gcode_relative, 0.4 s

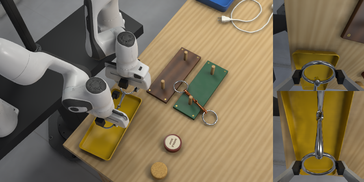R 476 -55 88, 0 0 -100, 96 29 0, 69. L 428 120 88, 6 -16 -99, 94 35 0, 69. Camera 1076 -377 1418, -39 33 -86, 73 68 -7

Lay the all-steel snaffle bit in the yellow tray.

T1 G91 G1 X14.7 Y-56.2 Z-35.5 A0.2 B0.0 C0.8 S59.5
T2 G91 G1 X11.7 Y-52.9 Z-35.1 A0.5 B0.1 C1.0 S59.3
